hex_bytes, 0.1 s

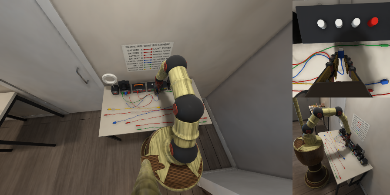R 128 989 605, 0 100 3, 99 -1 11, 20. Base. Head -6 61. Camera 1051, 0 88 48, 100 0 0

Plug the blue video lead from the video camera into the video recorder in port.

8327F9813800800800FFF800800800800800
